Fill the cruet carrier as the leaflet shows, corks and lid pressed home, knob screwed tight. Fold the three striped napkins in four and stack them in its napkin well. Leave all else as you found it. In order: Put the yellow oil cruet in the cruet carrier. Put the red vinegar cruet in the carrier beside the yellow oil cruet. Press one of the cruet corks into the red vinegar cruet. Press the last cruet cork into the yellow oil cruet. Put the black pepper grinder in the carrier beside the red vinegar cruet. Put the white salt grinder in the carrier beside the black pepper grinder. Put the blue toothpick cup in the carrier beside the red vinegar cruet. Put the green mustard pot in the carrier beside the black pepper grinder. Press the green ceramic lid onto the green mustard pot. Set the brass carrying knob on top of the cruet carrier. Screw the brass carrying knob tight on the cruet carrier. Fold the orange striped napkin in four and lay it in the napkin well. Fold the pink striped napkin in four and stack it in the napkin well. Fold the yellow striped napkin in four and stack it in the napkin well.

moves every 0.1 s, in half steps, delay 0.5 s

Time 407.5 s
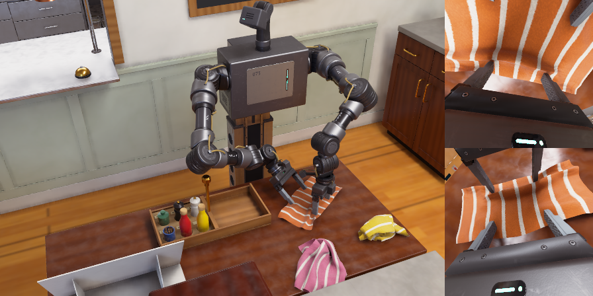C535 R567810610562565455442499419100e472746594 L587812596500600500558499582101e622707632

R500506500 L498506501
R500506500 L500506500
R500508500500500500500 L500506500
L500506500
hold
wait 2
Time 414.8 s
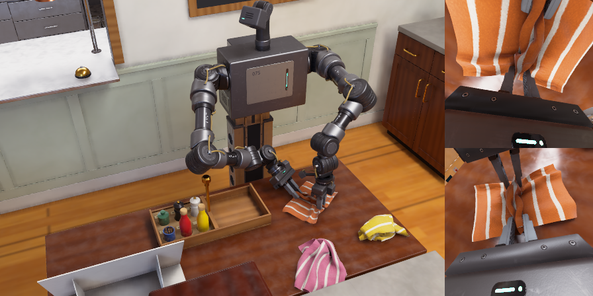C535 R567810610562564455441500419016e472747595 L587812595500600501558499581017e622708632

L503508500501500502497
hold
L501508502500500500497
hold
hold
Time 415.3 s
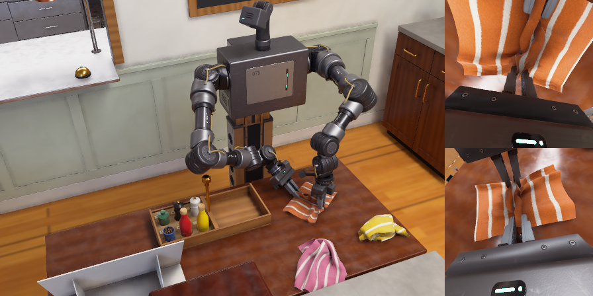C535 R567810610562564455442500419012e472747595 L587812596501600500558499581012e621708632

hold
R499508498500500500496 L502508499503500500497
hold
hold
R500508500 L501508502500500500504
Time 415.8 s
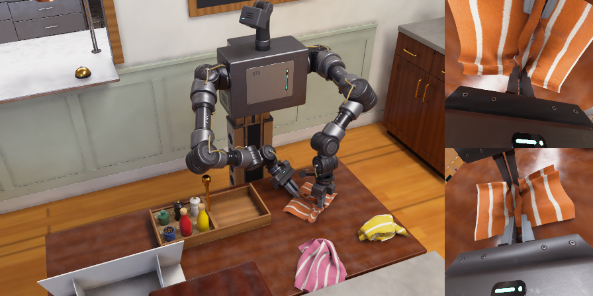C535 R567810610562564455442500419012e472747595 L587812596500600500558500581004e622708632

hold
R500508500500500503497
hold
R500508500501498502497
R500508500501498502497
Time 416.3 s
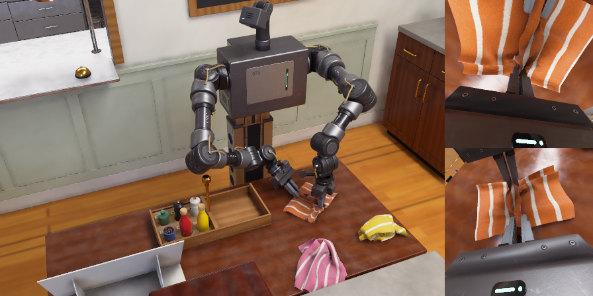C535 R567810610563564455441500419010e472747595 L587812596500600501559499581004e622708632

R499508498501500502497
R499508498501500502497
R500508500501500502497
hold
R500508500501500502497
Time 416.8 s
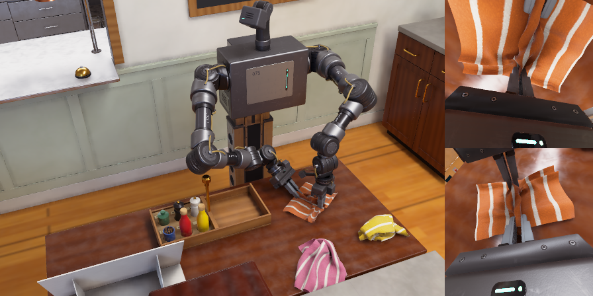C535 R567810610563564455442500419010e472747595 L587812596500600500559500581004e622708632

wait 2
R499508498500500503540 L502508499500498500540
R499508498500500503540 L502506499500498500540
R500506500501500502540 L503506500502500499540
R500506500501500502540 L501506502502500499540
R498506501501500502540 L500506500500500500540
R497506500501498502540 L500506500500500500540
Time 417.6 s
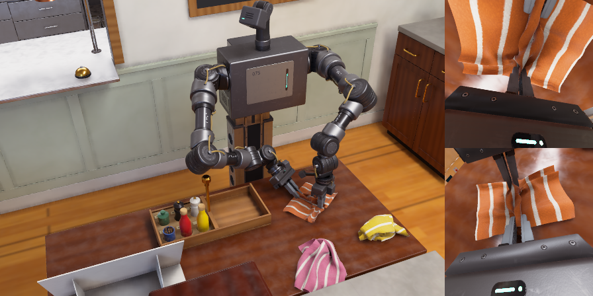C535 R567810610562564455442500419010e472747595 L587812596500600500558500581004e622708632

R500506500501498502540 L502506499501500502540
R500506500500500500536 L500506500503500500532
hold
hold
hold
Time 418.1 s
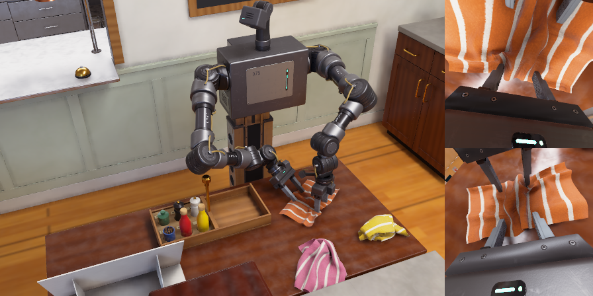C535 R567810610562564455442500419070e472747595 L587812596500600500558500581075e622708632

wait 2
R499508498 L500508500
hold
L500506500
R499506498
hold
